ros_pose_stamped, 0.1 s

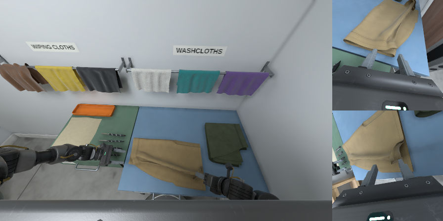R 262 -193 915, 43 38 -82, -12 -87 -47, 58. L 380 273 852, 6 -85 -52, -100 -7 -1, 58. Base. Head 0 50. Camera 126 0 1620, 64 0 -77, 0 -100 0
right_pose: {position: {x: 0.2621, y: -0.1929, z: 0.9146}, orientation: {x: -0.947, y: 0.113, z: -0.198, w: 0.226}}
right_gripper: {position: 0.0581}
left_pose: {position: {x: 0.3804, y: 0.2731, z: 0.8520}, orientation: {x: 0.635, y: -0.596, z: 0.360, w: 0.334}}
left_gripper: {position: 0.0582}
base: {forward: 0.0000, left: 0.0000, turn_left: 0.000}
head: {pan: 0.001, tilt: 0.881}

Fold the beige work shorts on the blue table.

right_pose: {position: {x: 0.2826, y: -0.1947, z: 0.9014}, orientation: {x: -0.931, y: 0.266, z: -0.181, w: 0.174}}
left_pose: {position: {x: 0.3804, y: 0.2730, z: 0.8518}, orientation: {x: 0.635, y: -0.596, z: 0.360, w: 0.334}}
